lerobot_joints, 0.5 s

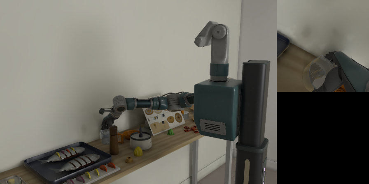R joints 68 15 -72 73 31 -84 73, 684 -11 52, 0 -1 -100, 94 -33 1, 96, tips 15 -10 122, 21 107 122, 4 106 126, -12 105 122, -28 102 103. Torso joints 586. Base. Camera -310 1103 608, 56 -80 -21, -82 -57 -2
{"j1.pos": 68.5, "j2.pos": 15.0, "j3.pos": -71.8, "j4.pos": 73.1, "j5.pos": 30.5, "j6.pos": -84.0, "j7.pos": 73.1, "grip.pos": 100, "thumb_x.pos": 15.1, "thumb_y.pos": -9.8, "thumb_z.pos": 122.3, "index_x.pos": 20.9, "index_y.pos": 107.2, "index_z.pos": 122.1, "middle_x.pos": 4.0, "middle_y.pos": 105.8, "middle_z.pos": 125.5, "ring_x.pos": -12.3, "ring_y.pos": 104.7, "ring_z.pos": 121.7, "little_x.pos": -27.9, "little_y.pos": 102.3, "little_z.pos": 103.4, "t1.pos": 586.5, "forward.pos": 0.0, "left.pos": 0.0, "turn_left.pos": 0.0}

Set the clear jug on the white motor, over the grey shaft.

{"j1.pos": 69.6, "j2.pos": 16.3, "j3.pos": -70.6, "j4.pos": 75.4, "j5.pos": 32.3, "j6.pos": -84.3, "j7.pos": 70.2, "grip.pos": 89, "thumb_x.pos": 15.0, "thumb_y.pos": 3.1, "thumb_z.pos": 124.8, "index_x.pos": 20.9, "index_y.pos": 100.9, "index_z.pos": 124.3, "middle_x.pos": 4.1, "middle_y.pos": 96.6, "middle_z.pos": 126.0, "ring_x.pos": -12.3, "ring_y.pos": 103.0, "ring_z.pos": 121.7, "little_x.pos": -28.2, "little_y.pos": 101.7, "little_z.pos": 103.4, "t1.pos": 586.5, "forward.pos": 0.0, "left.pos": 0.0, "turn_left.pos": 0.0}
